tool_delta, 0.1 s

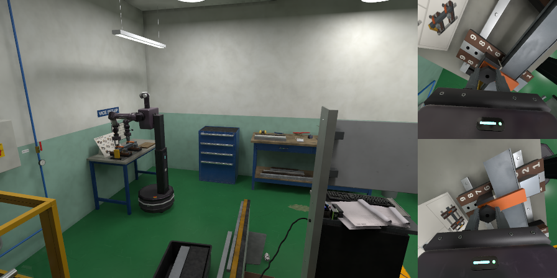R -1204 878 3319, 0 100 0, 84 0 -54, 34. L -1269 879 3066, 0 100 0, 97 0 26, 34. Base. Camera 1052, 0 25 97, 100 0 0

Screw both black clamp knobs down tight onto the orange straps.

R500500501501499531490 L500500501500501531490 B500500500
